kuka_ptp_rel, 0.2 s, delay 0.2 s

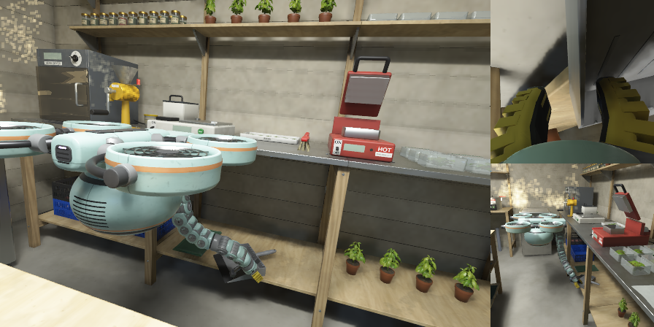R joints 83 5 -2 16 30 -18 -48, 429 -373 224, 53 -35 -77, 69 71 15, 46. Torso joints 140. Camera -649 -575 1008, 94 27 -20, 29 -95 8

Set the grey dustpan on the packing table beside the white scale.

GRIP(44.0)
